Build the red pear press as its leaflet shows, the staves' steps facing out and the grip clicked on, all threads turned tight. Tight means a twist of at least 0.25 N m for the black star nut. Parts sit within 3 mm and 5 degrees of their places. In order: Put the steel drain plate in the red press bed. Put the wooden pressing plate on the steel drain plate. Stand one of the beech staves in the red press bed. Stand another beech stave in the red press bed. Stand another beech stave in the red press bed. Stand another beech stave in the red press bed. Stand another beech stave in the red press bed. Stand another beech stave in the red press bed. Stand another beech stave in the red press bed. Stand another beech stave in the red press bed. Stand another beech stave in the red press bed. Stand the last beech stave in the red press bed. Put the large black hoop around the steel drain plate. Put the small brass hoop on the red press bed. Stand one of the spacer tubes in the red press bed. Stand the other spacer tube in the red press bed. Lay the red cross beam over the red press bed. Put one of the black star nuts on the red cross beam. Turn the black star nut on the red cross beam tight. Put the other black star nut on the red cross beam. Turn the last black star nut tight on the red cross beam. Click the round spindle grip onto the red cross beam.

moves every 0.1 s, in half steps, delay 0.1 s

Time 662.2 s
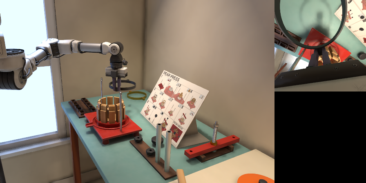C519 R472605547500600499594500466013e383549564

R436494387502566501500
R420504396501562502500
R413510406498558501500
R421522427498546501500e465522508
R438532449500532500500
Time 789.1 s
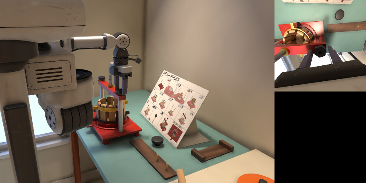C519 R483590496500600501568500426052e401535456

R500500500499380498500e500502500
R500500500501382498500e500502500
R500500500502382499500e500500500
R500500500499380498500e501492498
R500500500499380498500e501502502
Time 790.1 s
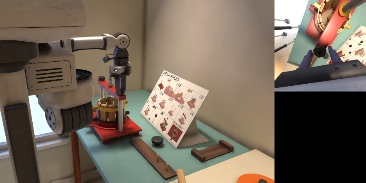C519 R483590496500600501525499597052e401536456

R500500500500562500500
R500502500498608501460
R500500500499618502500
R500500500501618502500
R500500500501618502500
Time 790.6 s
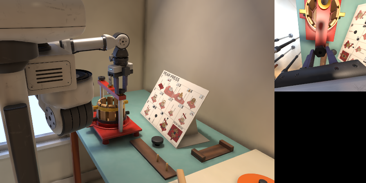C519 R483590496500600501584499555037e401542458

R500500500499618502500e503540516
R500500500499618502500e502512506
R500500500499618502500e502498501
R500500500499618504500
R500500500501618504500e504494501
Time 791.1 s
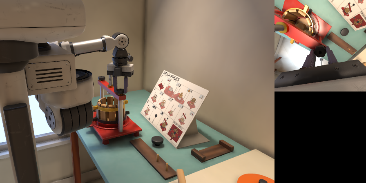C519 R483590496501600500593499463037e400546459

R500500500501616504500
R500500500501616504500e503502503
R500500500501618504500e502490499
R500500500501618504500
R500500500502618501500e502500501
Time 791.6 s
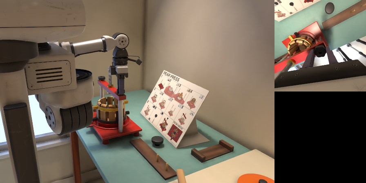C519 R483590496501600499514499401037e401546460

R500500500502618501500e499490496
R500500500502618501500
R500500500502618501500e500502500
R500500500501618502500e499494498
R500500500501618502500
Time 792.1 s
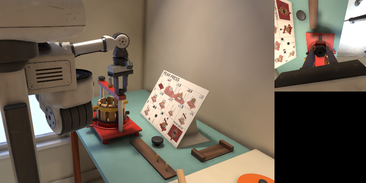C519 R483590496500600500420500440037e401547460

R500500500501616502500e500500500
R500500500501616502500e501492498
R500500500501618502500
R500500500501618502500
R500500500501612502515
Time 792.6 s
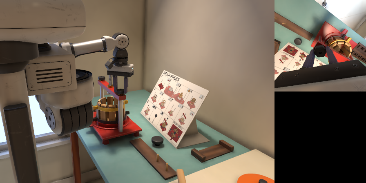C519 R483590496501600500408501540037e401547460

R500500500501578502500
R500500500502540501500
R500500500502516501500
hold
hold
